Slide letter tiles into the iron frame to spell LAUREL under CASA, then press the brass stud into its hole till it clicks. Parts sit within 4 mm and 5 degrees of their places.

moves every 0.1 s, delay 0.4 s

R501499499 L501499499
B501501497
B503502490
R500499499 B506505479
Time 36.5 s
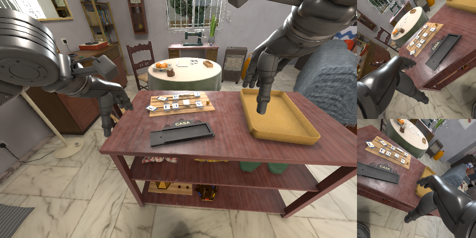C539 R543537319500600500519500598096t515488623i521606624m504606625r487607622l472604602e606515263 L457557326500600500481500402096t515512623i521394624m504394625r487393622l472396602e382541286 E510529

B510507467
L500499500 B513509457
B516511447
B518513439
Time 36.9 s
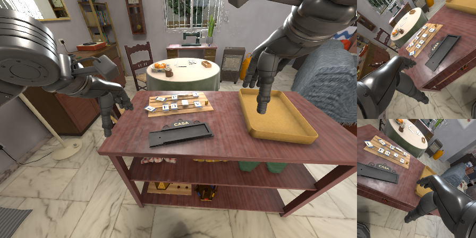C539 R543537320500600500519500598096t515488623i521606624m504606625r487607622l472604602e606515264 L457557326500600500482500402096t515512623i521394624m504394625r487393622l472396602e382541285 E510529

B520514433
B522515427
B524516421
B524516418
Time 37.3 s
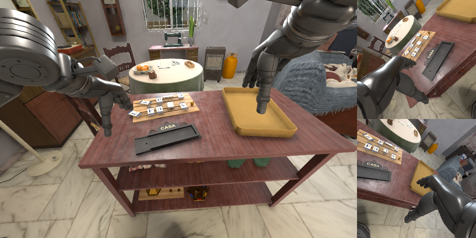C539 R543537320500600500519500598096t515488623i521606624m504606625r487607622l472604602e606515264 L457557326500600500482500402096t515512623i521394624m504394625r487393622l472396602e381541282 E510529

B525517416
B525517417
B525516419
B524516420
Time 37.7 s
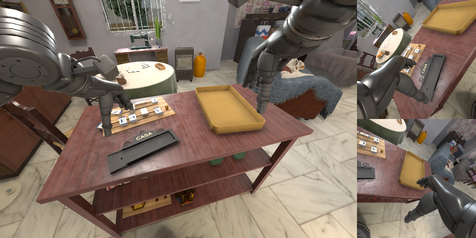C539 R543537320500600500519500598096t515488623i521606624m504606625r487607622l472604602e605515265 L457557326500600500482500402096t515512623i521394624m504394625r487393622l472396602e381541281 E510529

B522515426
B521514431
B518512439
B515511447
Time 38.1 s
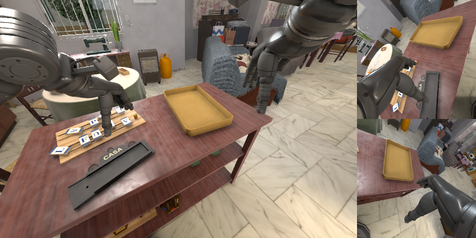C539 R543537319500600500519500598096t515488623i521606624m504606625r487607622l472604602e606515264 L457557326500600500481500402096t515512623i521394624m504394625r487393622l472396602e381541281 E510529

B512509457
B510507467
B507505477
B504503488
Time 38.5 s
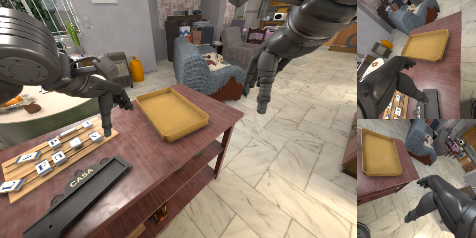C539 R543537319500600500519500598096t515488623i521606624m504606625r487607622l472604602e606515263 L457557326500600500481500402096t515512623i521394624m504394625r487393622l472396602e381541282 E510529

hold
hold
hold
hold
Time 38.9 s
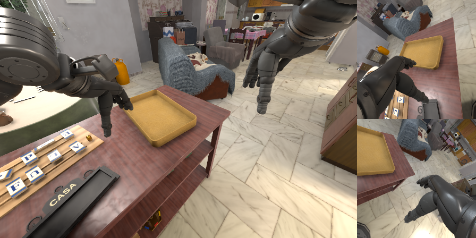C539 R543537319500600500519500598096t515488623i521606624m504606625r487607622l472604602e606515262 L457557326500600500481500402096t515512623i521394624m504394625r487393622l472396602e382541285 E510529

hold
R501498499 L501498499
R500491497e499500504 L500491498e503502504
R500481496501500500500e498496505 L500481496501500500500e506501507
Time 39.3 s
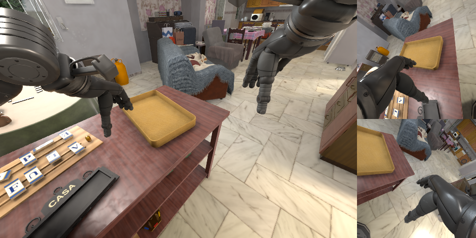C539 R543537319500600500519500598096t515488623i521606624m504606625r487607622l472604602e606515263 L457557326500600500482500402096t515512623i521394624m504394625r487393622l472396602e382541286 E510529

R500474496e496490504 L500474497e508496507
R501473497e495487503 L501472498e510493507
R501474500e495486502 L501474499e510492507
R501478501e495487502 L501478501e510494506
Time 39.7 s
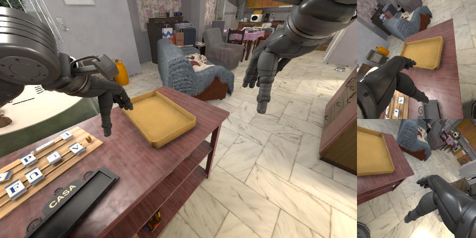C538 R543537320500600500519500598096t515488623i521606624m504606625r487607622l472604602e606517264 L457557327500600500482500402096t515512623i521394624m504394625r487393622l472396602e383543287 E510529

R501487502e498491502 L501487501e508497504
R501495501e500496502 L501495501e506502503
R501500500 Le504505502
R501501499499500500500
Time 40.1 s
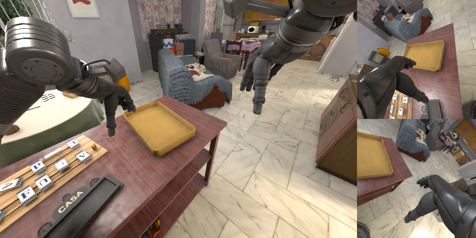C536 R544537326500600500519500598096t515488623i521606624m504606625r487607622l472604602e606522271 L458557333500600501481501402096t515512623i521394624m504394625r487393622l472396602e388551297 E510529

L501497498500500500500
hold
L500498498 E503500
E520503
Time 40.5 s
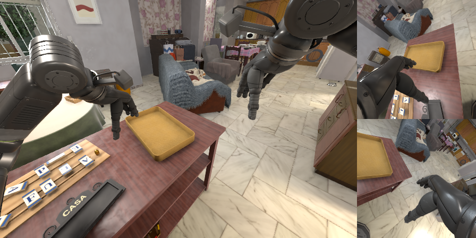C535 R545541329500600500519500598096t515488623i521606624m504606625r487607622l472604602e606526275 L459561336500600500481500402096t515512623i521394624m504394625r487393622l472396602e391557300 E510529

E549508
E584514
E613518
E632521
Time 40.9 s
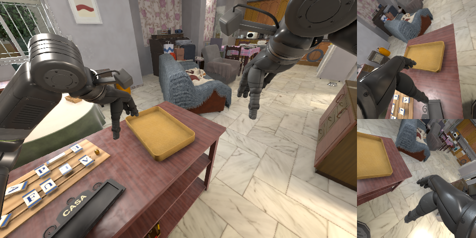C535 R545540329500600499519501598096t515488623i521606624m504606625r487607622l472604602e606525274 L460560336500600500481500402096t515512623i521394624m504394625r487393622l472396602e391557301 E511529

E635521
E621519
E594515
E557509
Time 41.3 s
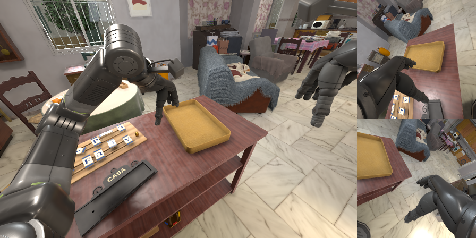C537 R576539308500600499551501586096t515488623i521606624m504606625r487607622l472604602e615524237 L498559344500600500449500414096t515512623i521394624m504394625r487393622l472396602e422556334 E530533

hold
hold
hold
hold
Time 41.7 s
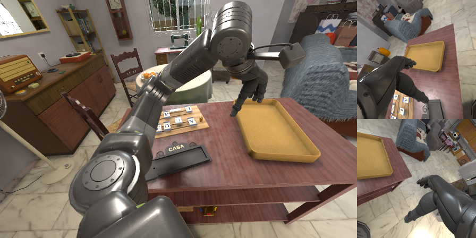C540 R604538264500600500585501552096t515488623i521606624m504606625r487607622l472604602e605524183 L552559332500600500415500448096t515512623i521394624m504394625r487393622l472396602e480555359 E558537

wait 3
Li499500500m500508500r500503501
Li497500500m500530494r500525500l501510505
Li495500500m501552474r501555484l504540505
Li495500500m502550454r502558458l507562483
Lm502528458r502536447l506550456
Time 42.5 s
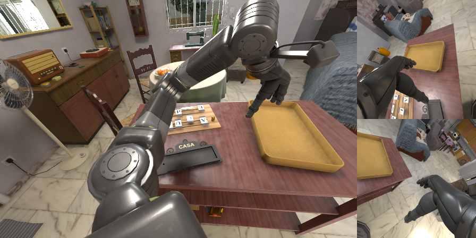C540 R606538258500600500588501547096t515488623i521606624m504606625r487607622l472604602e601523176 L558558329500600500412500453096t515512623i521394624m504394625r487393622l472396602e488555360 E562538

Lm501509477l503522457
Lm500501492l500501475
Lr500499497l500500494
Lm500500499r500500499l501500498
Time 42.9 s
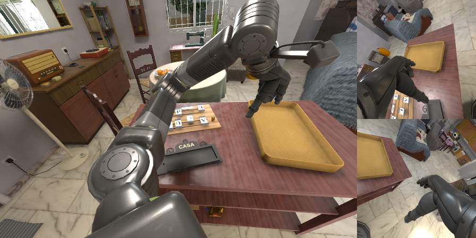C540 R606538258500600500588501547096t515488623i521606624m504606625r487607622l472604602e601523176 L558558329500600500412500453076t515512623i516395624m505448598r488449603l476440605e488555360 E562538

Lt500499500i500504501l501500498
L496501501500501500500t500494502i500510502l500499498e491497501
L490504505501503501500t500492502e478496503
L478510512502505501500t500485503i501518502m500500499r500500498l500500498e459501504
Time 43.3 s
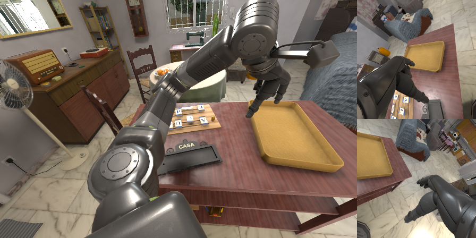C540 R606538258500600500588501547096t515488623i521606624m504606625r487607622l472604602e601523176 L558558329500600500412500453072t515512623i515395624m506456574r490460567l479462562e488555360 E562538

L467516518502508501500t500497500i500501500m501500500r500500499l501500500e441506502
L460521523502510501500t500496500i500504500m501500500
L457522525503511501500t500485501i500513500m500500498r500499498l500500498
L456522526503511501500t500501499i500496499m499500500r500500501l499500500
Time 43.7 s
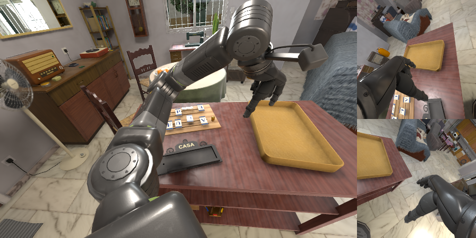C540 R606539258500600500588501547096t515488623i521606624m504606625r487607622l472604602e601523177 L555560331499600501410500456060t515506625i515405626m506456574r490460566l478461560e484554361 E562538

L456522525503511501500i500490499l500500501
L456522525503511500500
L456523525503512500500m500500501e433477455
L456522526503511500500e447483456
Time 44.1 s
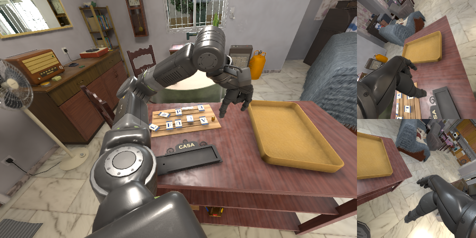C540 R606539258500600500588501547096t515488623i521606624m504606625r487607622l472604602e602524176 L539569341498600505405500469041t515493626i515417627m506456573r490460564l479461558e456556359 E562538

L456523527504511500500e458490459
L456523526504511500500
L457523526503512500500
L456523526503512500500
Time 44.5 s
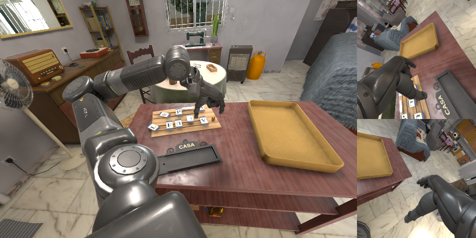C540 R606538258500600500588500547096t515488623i521606624m504606625r487607622l472604602e602524176 L522579352499600509401500485057t515502624i515404625m506456574r490460566l479461560e425548345 E562538

L456523527504512501500
L457522526504511501500
L457523526504512500500
L457523526504512500500
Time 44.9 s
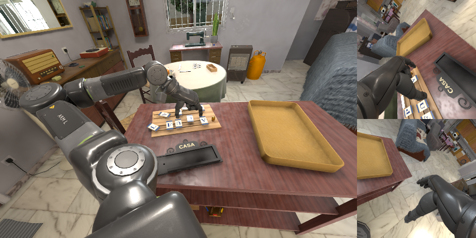C540 R606538258500600500588500547096t515488623i521606624m504606625r487607622l472604602e602523176 L504589364501599513400501500057t515502624i515404625m506456574r490460566l479461560e410545329 E562538

L457523526504512500500e497517497
L457523526504511500500
L457523526503511499500
L458522526503511500500
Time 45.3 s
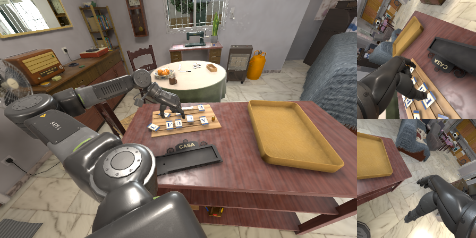C540 R606538258500600500588500547096t515488623i521606624m504606625r487607622l472604602e602523176 L486599375504598518401501517057t515502624i515404625m506456574r490460566l479461560e405548322 E562538

L460521525503511500500
L468517520503509500500
L478512513502506500500
L489505506502503500500
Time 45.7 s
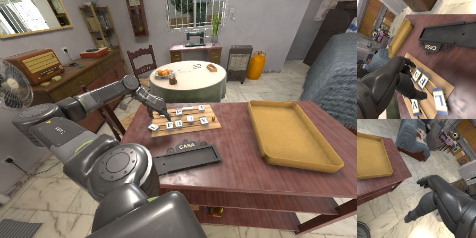C540 R607538258500600500588500547096t515488623i521606624m504606625r487607622l472604602e602524176 L468609386509597521405502532057t515502624i515404625m506456574r490460566l479461560e404555321 E562538

hold
hold
hold
L501499500
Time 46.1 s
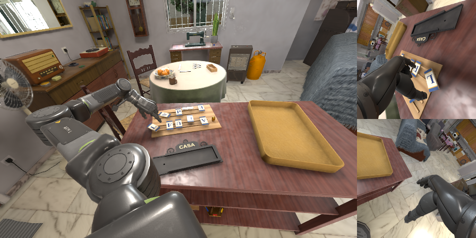C540 R607538258500600500588500547096t515488623i521606624m504606625r487607622l472604602e602524176 L456615393512597523409501542057t515502624i515404625m506456574r490460566l479461560e406559324 E562538

hold
hold
L502498500
hold
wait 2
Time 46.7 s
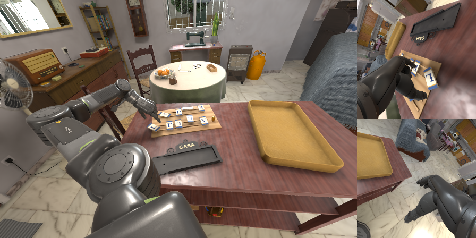C540 R607538258500600500588500547096t515488623i521606624m504606625r487607622l472604602e602524176 L455616394512596523409501542057t515502624i515404625m506456574r490460566l479461560e406559324 E562538

L501507498499501500500
L502517498
L502526499
L501529499
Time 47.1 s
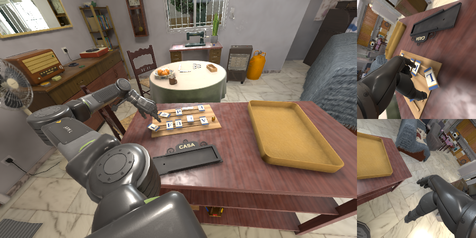C540 R607538258500600500588500547096t515488623i521606624m504606625r487607622l472604602e602524176 L456615394512596523409501542057t515502624i515404625m506456574r490460566l479461560e406559325 E562538

L501522499
L501511499
L501503499
hold
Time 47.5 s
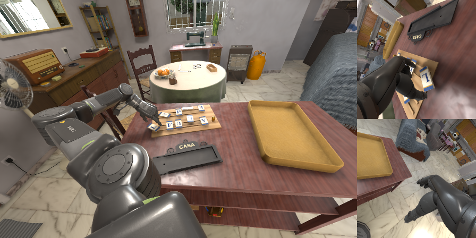C540 R607538258500600500588500547096t515488623i521606624m504606625r487607622l472604602e602524176 L456624394512597522410501543057t515502624i515404625m506456574r490460566l479461560e407560326 E562538

hold
hold
hold
L501500500t500494500i500505500
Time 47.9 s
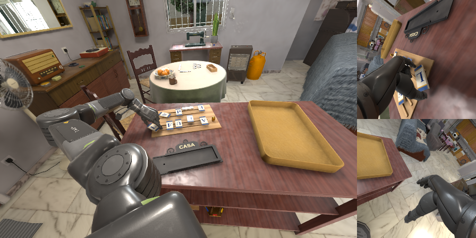C540 R607538258500600500588500547096t515488623i521606624m504606625r487607622l472604602e602524176 L456628394512597522410502543057t515502624i515404625m506456574r490460566l479461560e408562326 E562538

L501501500
Lt500495500i500506500
Lt499495500i500507500
L500501500t500495500
Lt500498500i501504501
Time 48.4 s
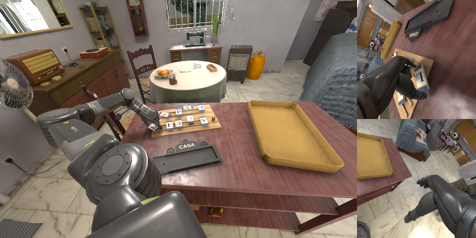C540 R607538258500600500588500547096t515488623i521606624m504606625r487607622l472604602e602524176 L456628394512597522410502543055t515501624i515404625m506456574r490460566l479461560e408562326 E562538

Lt500495500i501508501m500500499r500500499l500500499
Lt500490500i501513501m500500497r500500497l501500497
Lt500488500i501516501
L500500500m500500497r500500497l501499497
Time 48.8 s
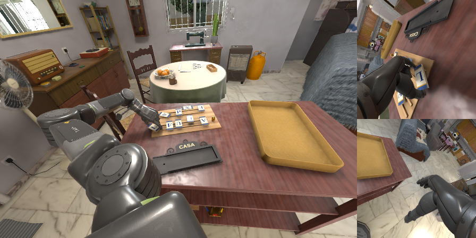C540 R606539258500600500588500547096t515488623i521606624m504606625r487607622l472604602e602524176 L456629394513597522410502543049t515495624i514407624m506456574r490460566l479461560e408562327 E562538

L500494500t501489500i502516501m500500497r500500497l501500497
L500487499m500500497r500500497l500500498
L502475493500502501500t500487500m501500497r500500497l500500498
L505468485500505501500
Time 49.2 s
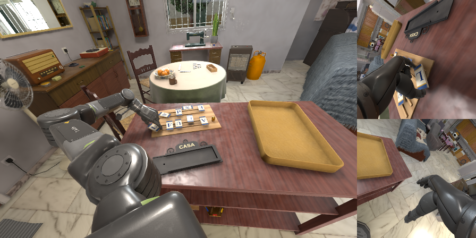C540 R606538258500600500588500547096t515488623i521606624m504606625r487607622l472604602e602524176 L456629394513597522410502543047t515493624i514407625m506456572r490460564l479461557e408562327 E562538

L508472471500511500500m500500497r500499497l500499498
L510482459500515500500
L512492451500518500500t501487500i500514500m500500497r500499498l500499498
L513497447500520500500
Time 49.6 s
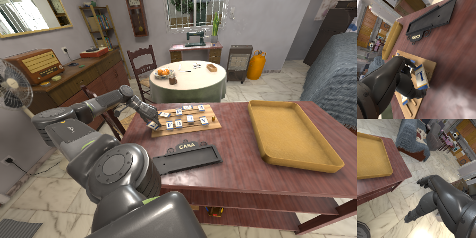C540 R607538258500600499588500547096t515488623i521606624m504606625r487607622l472604602e602524176 L456622392512597522411501545047t515495624i515409625m506456568r490460560l479460554e407561325 E562538

L514500445500520500500
L514500446499520500500m500499499r500499499l500499499
L514499446499520500500
L514499446499520500500
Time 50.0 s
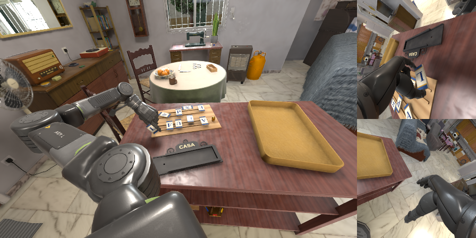C540 R607538258500600500588500547096t515488623i521606624m504606625r487607622l472604602e602524176 L460616375517597519423501563047t515495624i515409625m506456564r490459557l478459552e402558318 E562538

L513501448499519500500r499498499
L513504451499518500500e497502491
L511512461499515500500
L508518474499510499500
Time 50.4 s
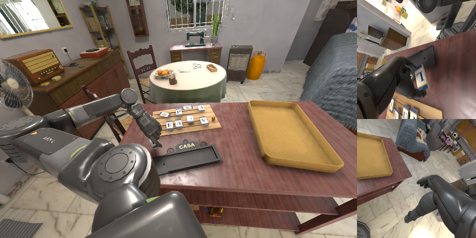C540 R607538258500600500588500547096t515488623i521606624m504606625r487607622l472604602e602524176 L466616353521597514444500583048t516495624i514409625m507455563r490458556l478458551e399557310 E562538

L504518486499505500500
L502513495500502500500
L501507499
hold
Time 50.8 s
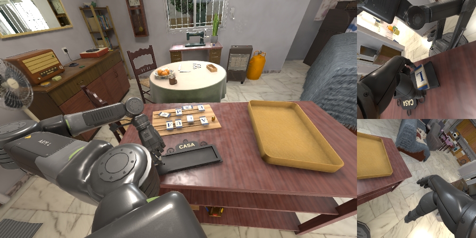C540 R606538258500600500588500547096t515488623i521606624m504606625r487607622l472604602e602524177 L470619334524597508464501593048t516495624i514409625m507455563r490457556l478458551e397557307 E562538

hold
hold
L501499501498500501500
L501501501497501502500
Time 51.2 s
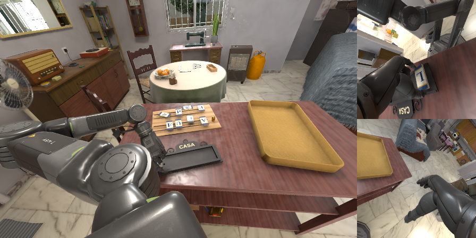C540 R606538258500600500588500547096t515488623i521606624m504606625r487607622l472604602e602523177 L470624332524597507467501595048t516495624i514409625m507455563r490457556l478458551e397558307 E562538

L502505502497502503500
L502508501498502502500
L501507501498501501500
L501503500
hold
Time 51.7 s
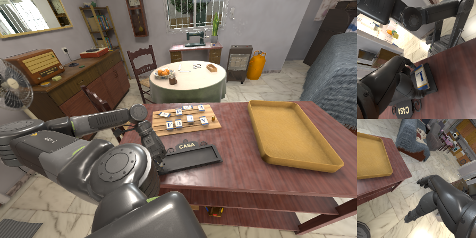C540 R606538258500600500588500547096t515488623i521606624m504606625r487607622l472604602e602524177 L470625333523597505468503595048t516495624i514409625m507455563r490457556l478458551e398558309 E562538

L501499499
hold
hold
Lt500493500i501506500
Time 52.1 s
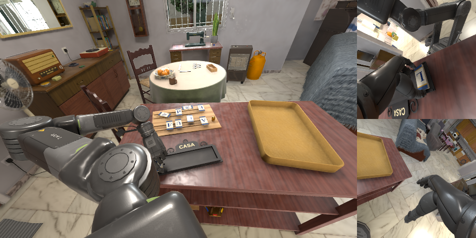C540 R606538258500600500588500547096t515488623i521606624m504606625r487607622l472604602e602524176 L470628333521598502469505595048t516495624i514409625m507455563r490457556l478458551e399558312 E562538

L500499499t501500500i500501500
L498496499501501501500t500501500i500499500
L494494498501502501500t500502500i500499500
L486495496501506500500t500502500i500498500
L479497495501509500500t500503500i500498500
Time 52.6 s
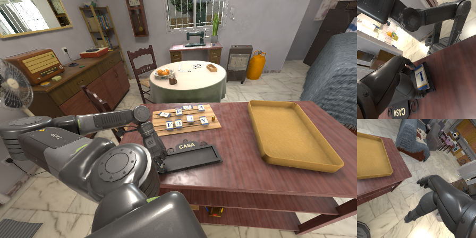C540 R606538258500600500588500547096t515488623i521606624m504606625r487607622l472604602e602524176 L470628333521598502469505595048t516495624i515408625m507455563r490457556l478458551e399558312 E562538

L479499496501509501500t500505500i500497500m500501504r500502504l501502502
L484499497501506501500m500501507r500501503l500501503e497499491
L492499498t499502500m500501507r500502507l501502506
Lm500500506r500500504l500500504
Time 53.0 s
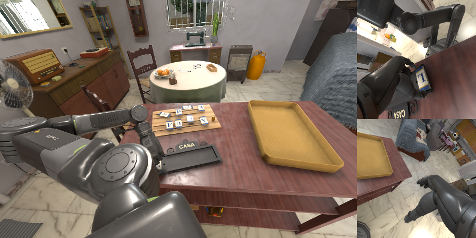C540 R606538258500600500588500547096t515488623i521606624m504606625r487607622l472604602e602524176 L466626332521598502475503597052t516498624i515406625m507455563r490457556l478458551e398557310 E562538

Lm500500504r500500504l500500502
Lr500500502l500500502
Lt500497500i500505500m500500502r500501503l501501503
L501499499t500491500i500510500
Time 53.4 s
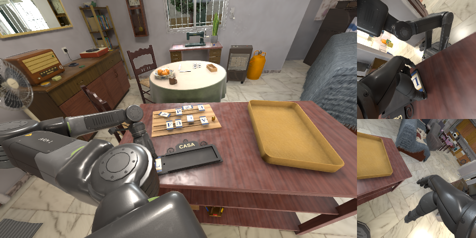C540 R606538258500600500588500547096t515488623i521606624m504606625r487607622l472604602e602523177 L460626331521598502482502598057t515502624i515404625m507457570r490459561l478460556e397556306 E562538

L499499499t500488500i500514500
L498500499t500488500i500514500
L497500499t500489500i500513500
Lt500490500i500505500
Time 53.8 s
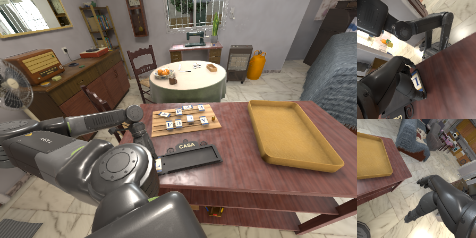C540 R606538258500600500588500547096t515488623i521606624m504606625r487607622l472604602e602523177 L460626331521598502482502598053t515500624i515407625m507457574r490459565l478461559e397555306 E562538

Lt500491500i500504500
L501501500t500501500
L501502500t500498499i501509499m500500498r500500499l500500499
L502502500t500497500i500502500m499500500r500500501l501500500
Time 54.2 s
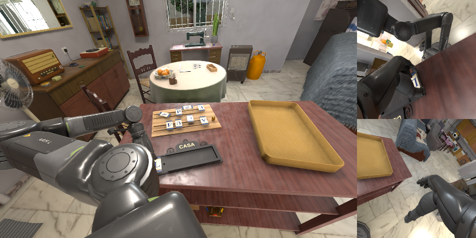C540 R606538258500600500588500547096t515488623i521606624m504606625r487607622l472604602e602523177 L459626331521598502482502598030t515485624i515425625m507457575r490460566l479461559e397555305 E562538

L505500500t500496500i500501500r501500500
L511500501t500499500i500498501m500500501r500500501l500500501
L518500503t500499500i500501500
L524500504t500494499i500507499m500500498r500500499l500500499
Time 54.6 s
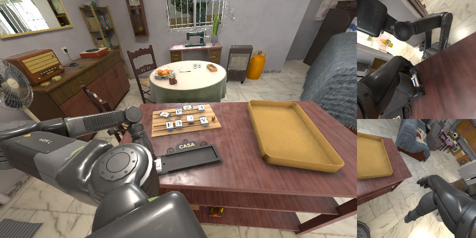C540 R606538258500600500588500547096t515488623i521606624m504606625r487607622l472604602e602523177 L459627331521598502482502598023t515481624i515430625m507457573r490460565l478461559e397555305 E562538

L527499504t500499500i499500500m500499500r500501500l501500500
L527499504t500501500i500498500m500500501r500501500
L525500504r500500501e510505521
L520500503i500499500e508505516
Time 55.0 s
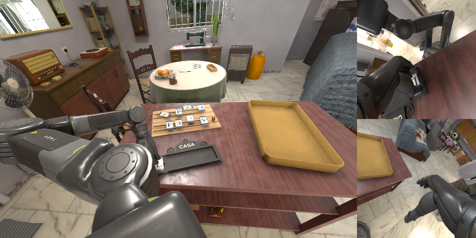C540 R606538258500600500588500547096t515488623i521606624m504606625r487607622l472604602e602523177 L464627332521598502482502598020t515478624i515429625m506457574r490460566l478461560e398556309 E562538

L513499502e506505510
L506499501e502501504
Le501502501
L501499499
